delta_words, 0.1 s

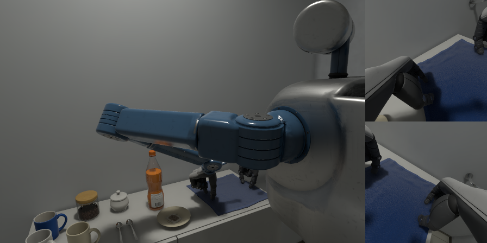R 323 610 1178, -13 99 -7, -42 1 91, 25, tips 21 34 177, 22 99 178, 9 61 105, -14 57 94, -30 55 85. L 105 609 1081, 12 99 7, 43 1 -90, 24, tips 21 -35 176, 21 -99 178, 9 -61 105, -14 -57 94, -31 -56 85. Camera 636, -1 21 98, 100 5 0

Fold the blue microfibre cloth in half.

R down 3 close 1t500500500i500499500m500500500r500500499l501501500 L down 2 close 1t500500500i499501500m500500500r500499499l500500500
